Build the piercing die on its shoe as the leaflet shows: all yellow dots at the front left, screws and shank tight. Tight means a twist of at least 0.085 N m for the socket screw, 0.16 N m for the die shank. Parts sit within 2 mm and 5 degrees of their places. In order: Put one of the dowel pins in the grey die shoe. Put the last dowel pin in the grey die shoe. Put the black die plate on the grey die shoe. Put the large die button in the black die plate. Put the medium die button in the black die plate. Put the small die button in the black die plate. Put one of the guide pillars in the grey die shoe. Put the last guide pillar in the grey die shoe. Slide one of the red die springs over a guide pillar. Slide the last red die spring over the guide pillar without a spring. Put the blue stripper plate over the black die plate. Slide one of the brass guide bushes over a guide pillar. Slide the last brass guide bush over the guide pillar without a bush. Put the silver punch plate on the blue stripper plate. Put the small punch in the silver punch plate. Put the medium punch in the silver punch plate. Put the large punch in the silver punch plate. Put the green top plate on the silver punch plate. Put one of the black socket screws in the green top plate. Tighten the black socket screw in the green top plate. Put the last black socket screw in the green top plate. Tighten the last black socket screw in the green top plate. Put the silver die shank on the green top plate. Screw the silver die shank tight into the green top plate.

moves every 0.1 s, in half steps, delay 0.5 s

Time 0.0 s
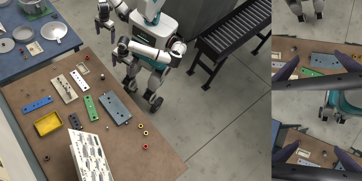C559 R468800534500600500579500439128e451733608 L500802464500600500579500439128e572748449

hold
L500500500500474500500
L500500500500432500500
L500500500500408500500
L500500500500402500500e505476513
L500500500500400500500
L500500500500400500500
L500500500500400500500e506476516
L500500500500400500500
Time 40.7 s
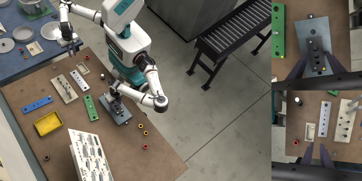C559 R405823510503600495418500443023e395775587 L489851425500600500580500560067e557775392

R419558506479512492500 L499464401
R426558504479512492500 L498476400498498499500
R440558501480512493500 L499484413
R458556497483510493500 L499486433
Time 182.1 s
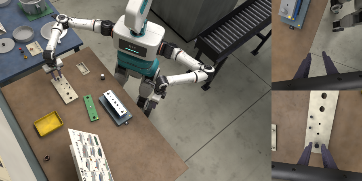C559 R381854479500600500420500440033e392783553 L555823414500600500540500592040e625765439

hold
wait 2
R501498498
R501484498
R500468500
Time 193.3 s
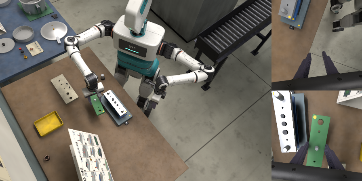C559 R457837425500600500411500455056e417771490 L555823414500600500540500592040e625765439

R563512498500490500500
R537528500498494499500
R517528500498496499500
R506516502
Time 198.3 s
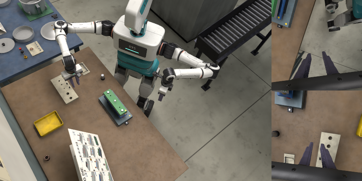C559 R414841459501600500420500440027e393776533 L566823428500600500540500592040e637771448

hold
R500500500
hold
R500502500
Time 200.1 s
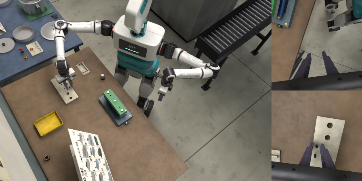C559 R403859464500600500420500440026e392782538 L566823428500600500540500592040e637771448

R500482500
R500468500
R500456500
R500452500
R500470500
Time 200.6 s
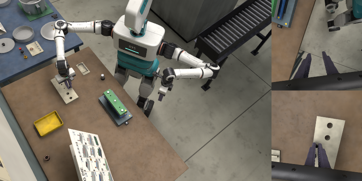C559 R403859464500600500420500440009e392782538 L566823428500600500540500592040e637771448

R500490500
hold
hold
R512480494
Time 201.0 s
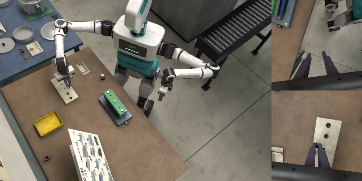C559 R403850464500600500420500440009e392780538 L566823428500600500540500592040e637771448

R525458486500498500500
R541438478502494501500e507470470 L500500500
R554428472502494501500
R566430466500494500500
R572440461500494500500
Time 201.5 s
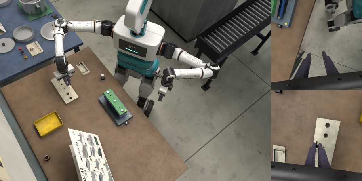C559 R403849464500600500420500440009e392779538 L566823428500600500540500592040e637771448

R580454457500492500500
R585464453
R588474452500494500500e533472433
R591482452498492499500e539474432
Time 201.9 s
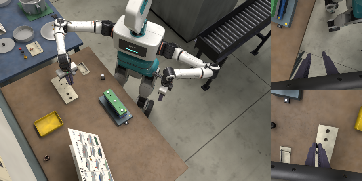C559 R411837459500600500422500438009e394774532 L566823428500600500540500592040e637771448

R591486452498492499500e542480431 Le500494503
R591488452498494499500e547484431
R591490452498494499500e555484431
R592492450500494500500
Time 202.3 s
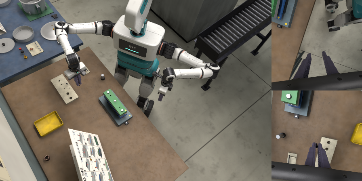C559 R431825449499600500425500434009e401767514 L566823428500600500540500592040e637771448

R591490449500494500500
R591490452498494499500
R591488452498494499500
R591490452498494499500
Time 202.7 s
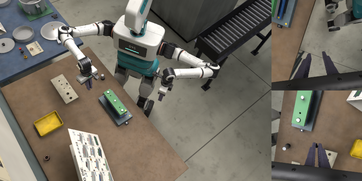C559 R451822439499600500429499430009e412763499 L566823428500600500540500592040e637770448

R591496452498492499500
R588506452497492500500
R574520459497494500500
R555532468498496499500
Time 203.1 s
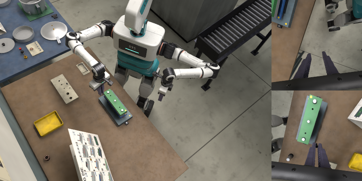C559 R471820428499600501432500427009e428761485 L566823428500600500540500592040e637770448

R535536478
R519532487498498499500
R509520494
hold
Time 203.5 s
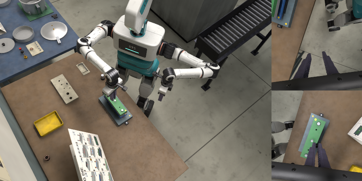C559 R490820418499600500436500423009e446762476 L566823428500600500540500592040e637770448

hold
hold
R497506500
R497514500
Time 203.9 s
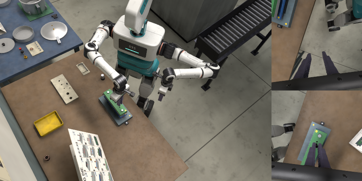C559 R497826414500600500437500422009e451765473 L566823428500600500540500592040e637770448

R497516500
R498516499
R500520500
R502524501
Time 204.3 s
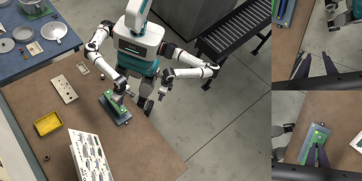C559 R497828414500600500438500422009e451766473 L566823428500600500540500592040e637770448

R502522501
R500520500
R500514500
hold
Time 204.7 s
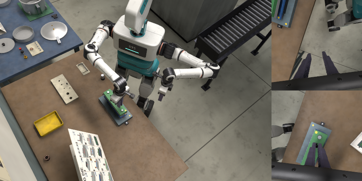C559 R497831414500600500438500422009e450767473 L566823428500600500540500592040e637770448

hold
R500500500500544500500
R500500500500586500500
R500500500500602500500
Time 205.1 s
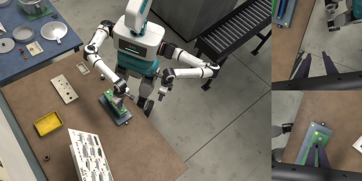C559 R497836414500600500438500422009e450770472 L566823428500600500540500592040e637770448

R502500501500604500500
R502500501500604500500e506484502
R502500501500604500500
R502500501498604499500
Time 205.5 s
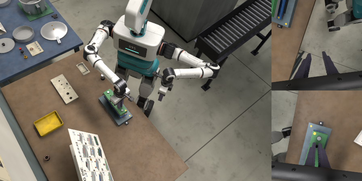C559 R497836414500600500416500445009e450769472 L566823428500600500540500592040e637770448

R502500501498604499500
R502500501501604498500
R502500501501604498500
R502500501500604500500
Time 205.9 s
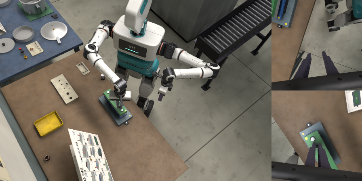C559 R497836414499600500402499520009e451766473 L566823428500600500540500592040e637770448

R503500500500604500500
R503500500498604499500
R503500500498604499500
R503500500498604499500
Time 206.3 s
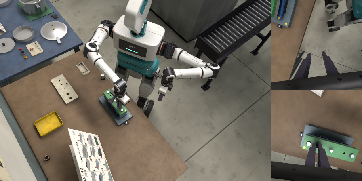C559 R497836414500600500437500578009e451765473 L566823428500600500540500592040e637770448

R503500500500596500514
R503498500500560500505
hold
hold
